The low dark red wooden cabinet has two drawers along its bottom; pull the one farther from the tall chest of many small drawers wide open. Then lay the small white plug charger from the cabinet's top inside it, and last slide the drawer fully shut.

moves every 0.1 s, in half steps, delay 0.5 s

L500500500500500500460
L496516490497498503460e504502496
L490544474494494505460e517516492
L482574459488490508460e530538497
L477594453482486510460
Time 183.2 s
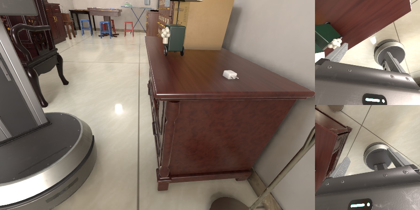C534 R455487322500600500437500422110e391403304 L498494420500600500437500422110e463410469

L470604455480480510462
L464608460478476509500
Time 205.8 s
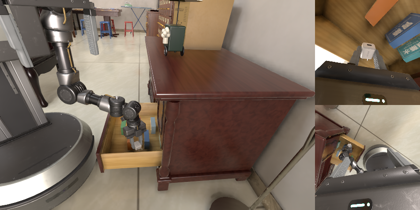C534 R455519321500600500437500422110e391436305 L478653386510598486581500559036e397587410

L500548500
L500532500
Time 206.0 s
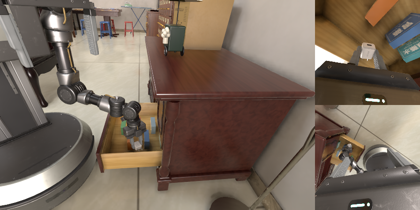C534 R455519321500600500437500422110e391436305 L478657386510599486581500559036e399587411

L500522500
L500512500
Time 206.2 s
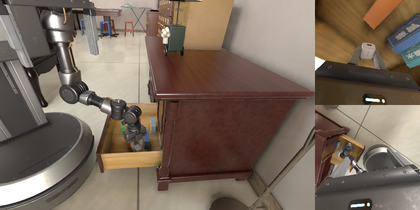C534 R455519322500600500437500422110e391436304 L478664386510599486581500559036e401587411

hold
hold
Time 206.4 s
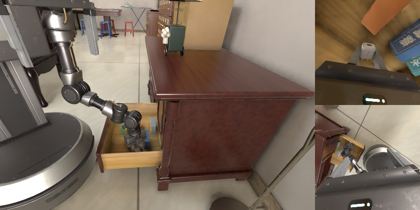C534 R455519321500600500437500422110e391436304 L478670386510599486581500559036e403587411

hold
L499500499500500500514
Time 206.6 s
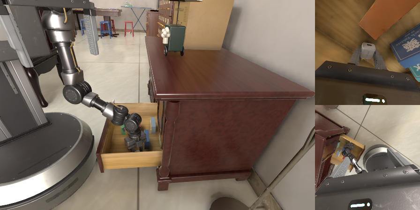C534 R455519322500600500437500422110e391436304 L478673386510598486581500559036e404587411

hold
hold
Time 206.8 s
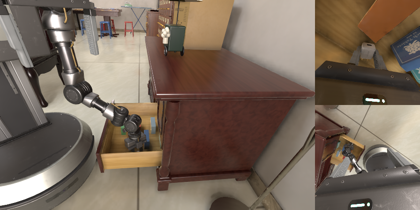C534 R455519321500600500437500422110e391436304 L478674386510598486581500559036e404587411

hold
L500494500
L500470500
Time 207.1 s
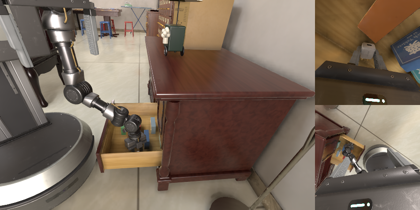C534 R455519321500600500437500422110e391436304 L478674386510598486581500559036e404587411

L499440501
L496412504503502497500
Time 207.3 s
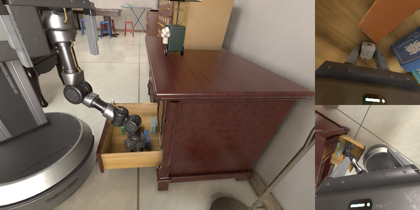C534 R455519321500600500437500422110e391436304 L478674386510598486581500559050e404587411

L491400511504506496500e462502526
L476422527512514489500e456504561
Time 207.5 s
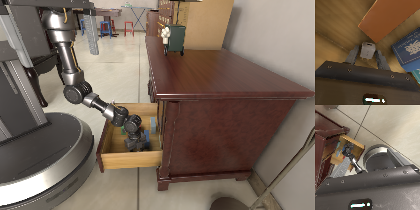C534 R455519321500600500437500422110e391436304 L478674386510598486581500559050e404587411

L462450548518520484500e452500599
L450468558521526481500e455494624
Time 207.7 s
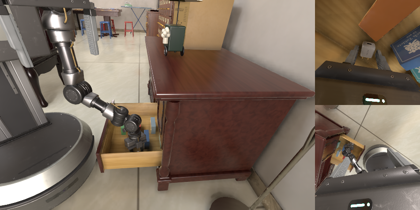C534 R455519322500600500437500422110e391436304 L478671386510598486581500559050e402587411

L450468561521530481500
L447468561521532484500
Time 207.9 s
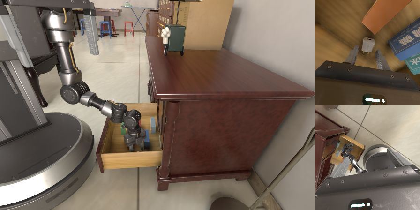C534 R455519321500600500437500422110e391436304 L478661386511598487581499558050e398587413

L446466565521532487500
L444464569520534490500
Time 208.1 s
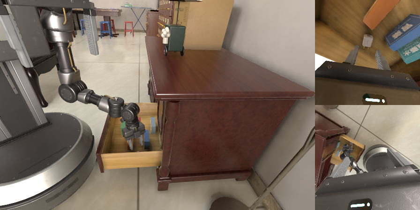C534 R455519321500600500437500422110e391436305 L475654389515598491584493554050e393588421

L445464571520534493500
L444466572520536495500
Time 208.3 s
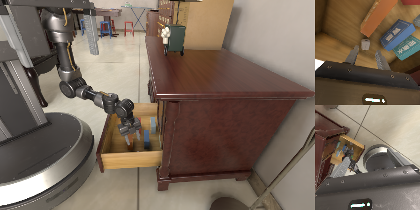C534 R455519322500600500437500422110e391436305 L470651395521598496588483545050e389586435

L444470572519536497500e577414630
L441472575517536501500e587406615
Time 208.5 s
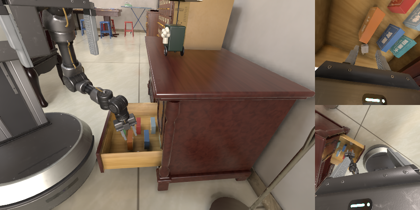C534 R455519321500600500437500422110e391436304 L465647401526597501591476534050e389583450

L438476577517536504500e606402593
L437482576517536507500e603410566
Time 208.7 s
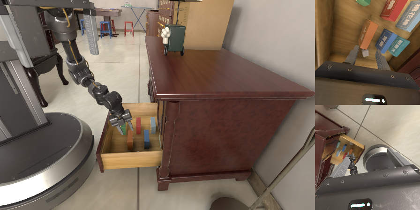C534 R455519322500600500437500422110e391436304 L459644408529595504593470521050e392577465

L432486577517538509500e581424545
L427494577515538511500e539442535
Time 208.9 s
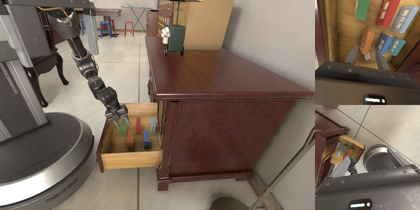C534 R455519322500600500437500422110e391436304 L454640415532595507594468508050e400568478

L423500572512536511500e507456532
L419508568509538510500
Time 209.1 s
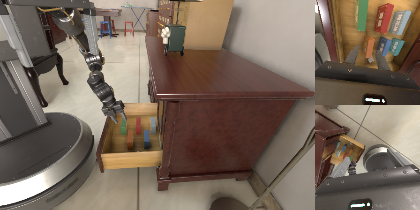C534 R455519322500600500437500422110e391436304 L448638423532594508595468494050e410559489

L416514559505538509500
L413520546503540506500
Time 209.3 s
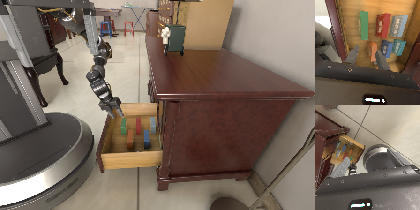C534 R455519322500600500437500422110e391436304 L442636430531594509594471480050e419550494

L413530535501538504500
L439558519499526501500
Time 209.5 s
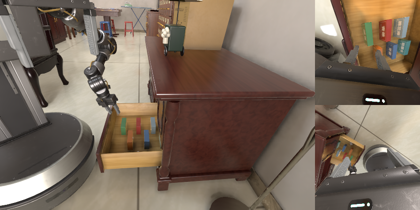C534 R455519322500600500437500422110e391436304 L434635438529595510591476467050e420546497

L470582508499512501500
L493584501
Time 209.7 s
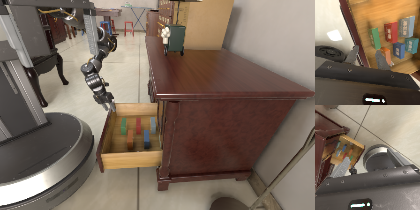C534 R455519322500600500437500422110e391436304 L426636444527596509587480455050e418542500

L497566500e500532479
L500536500
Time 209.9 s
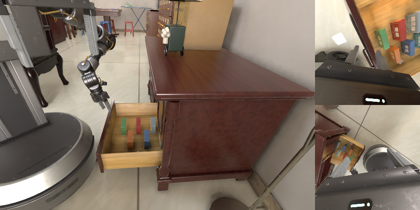C534 R455519322500600500437500422110e391436304 L417639448526596506580482443050e413541501

hold
hold
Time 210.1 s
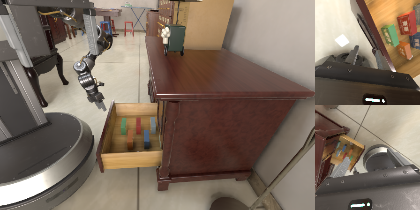C534 R455519321500600500437500422110e391436304 L412645450526596503575481437050e411544500

L500498500
hold
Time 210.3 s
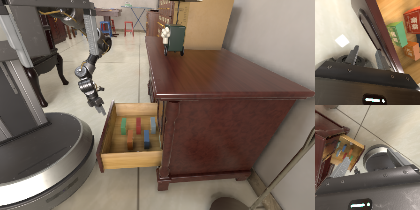C534 R455519322500600500437500422110e391436304 L412653450526596503575482437050e410548498

L506500500
L514500501500500497500
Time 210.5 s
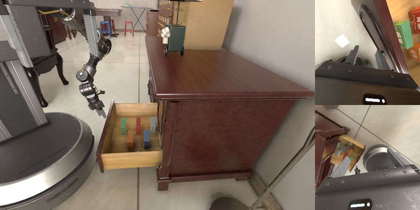C534 R455519322500600500437500422110e391436305 L411656450526597503575482437050e411549497

L528500501500500494500
L544500504502500493500
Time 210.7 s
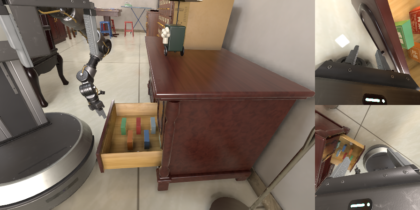C534 R455519322500600500437500422110e391436305 L411656450526597503575482437050e411548497

L565502506500500492500
L587504507502500487500
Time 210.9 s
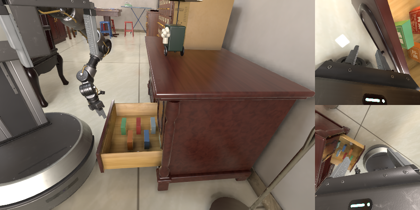C534 R455519322500600500437500422110e391436305 L412656450526597503575482437050e411548497

L606504510501500483500
L611504510501500483500e544494492
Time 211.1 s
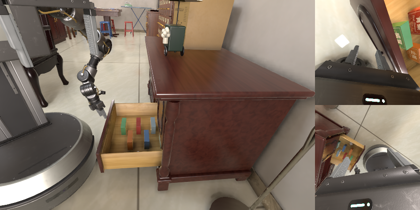C534 R455519322500600500437500422110e391436305 L414656450527596503575481437050e412548497

L618504512501500483500e547494490
L620502513502498482500e543496488
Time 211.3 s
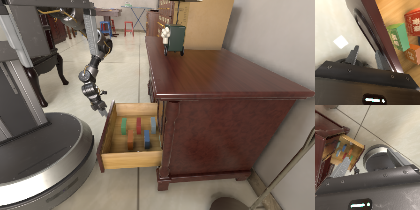C534 R455519322500600500437500422110e391436305 L419656451529596503574479436049e414548497

L621502512502498482500
L621500512502498482500
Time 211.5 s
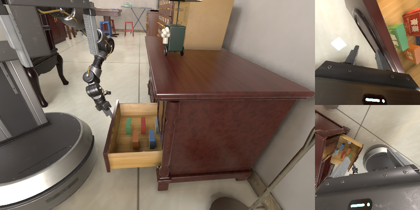C534 R455519322500600500437500422110e391436305 L428657452534594504573476436049e417547497

L621500512501500480500
L620500511501500480500
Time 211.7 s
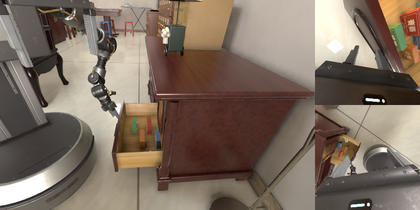C534 R455519321500600500437500422110e391436304 L439658453539592504572473436050e422547496

L616500512502500482500
L607500511501498483500
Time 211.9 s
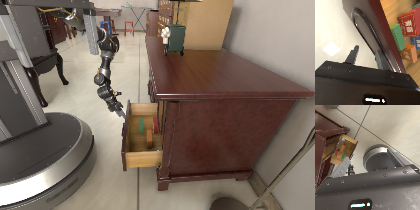C534 R455519321500600500437500422110e391436304 L451658454544590505570469436050e426546495

L594500509499498484500e522512480
L582500507501500486500
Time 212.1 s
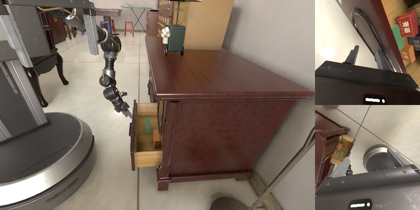C534 R455519321500600500437500422110e391436304 L462658455549587505568465436049e429547493

L569500508501500489500
L554500506500500492500
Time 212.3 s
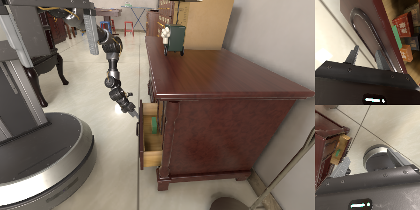C534 R455519322500600500437500422110e391436304 L474659457554584506566462435050e431548492

L541500504502498493500
L530498503
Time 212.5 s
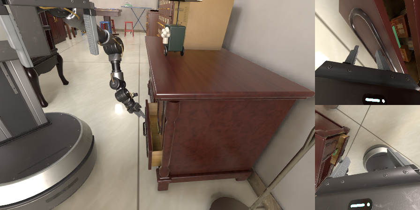C534 R455519322500600500437500422110e391436304 L483659457558581506564459435050e433549490

L518498502
L514498501500500497500
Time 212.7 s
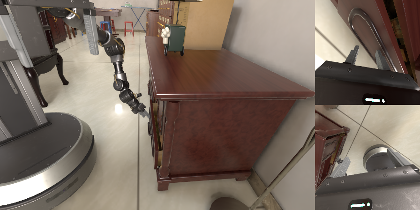C534 R455519322500600500437500422110e391436304 L490659458561579506562456435050e435550488

hold
R500500500 L513498502
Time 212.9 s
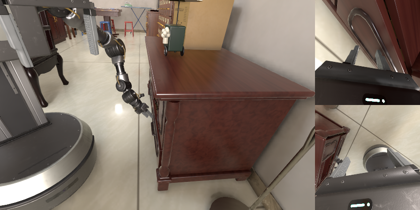C534 R455519322500600500437500422110e391436304 L495659459563578506562456435050e435551487

hold
L508496500
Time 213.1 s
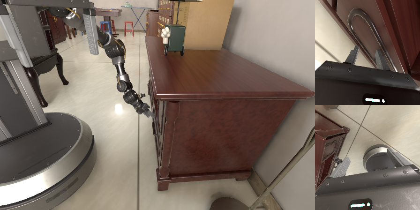C534 R455519322500600500437500422110e391436305 L495659459563577507561456435049e435551486

L486480499
L456462496
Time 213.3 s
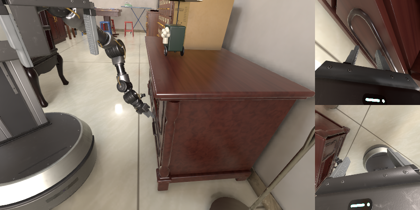C534 R455519322500600500437500422110e391436305 L495659459564577506561455434049e435551486

L424448493
L410446492e485464535
R500500500 L421452493
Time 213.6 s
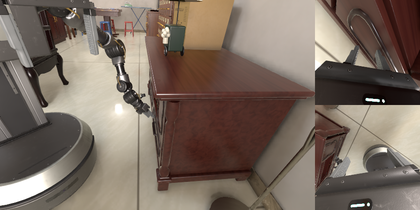C534 R455519322500600500437500422110e391436304 L495659459564577506561455434049e435551486

L437464495
L463480498
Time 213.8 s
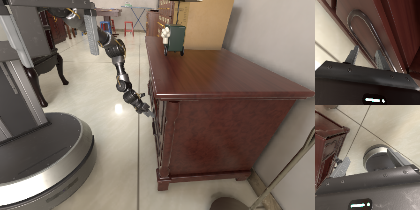C534 R455519322500600500437500423110e391436304 L492656458564576507561455435050e435549489

hold
hold
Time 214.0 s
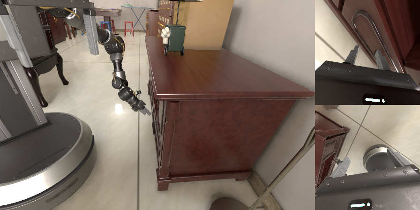C534 R455519322500600500437500422110e391436304 L484650457564576507561455435050e433545492

hold
hold
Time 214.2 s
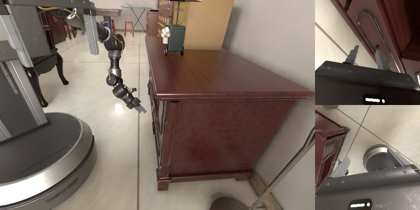C534 R455519322500600500437500422110e391436304 L478646457564577507561455435050e432543494

hold
hold
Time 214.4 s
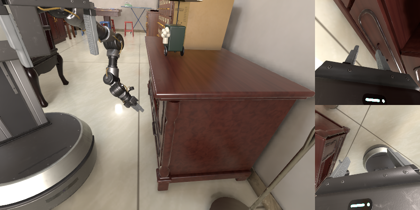C534 R455519322500600500437500422110e391436304 L476645457564576507561455435050e432543495

hold
hold
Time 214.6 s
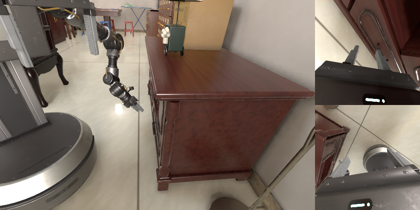C534 R455519322500600500437500422110e391436304 L476645457564576507561455435050e432543495

hold
hold
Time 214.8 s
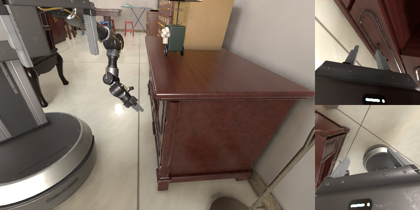C534 R455519322500600500437500422110e391436304 L476645457564576507561455435050e431543495

hold
hold
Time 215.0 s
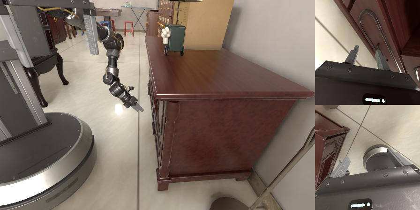C534 R455519322500600500437500422110e391436304 L476645457564576507561455435050e431543495

hold
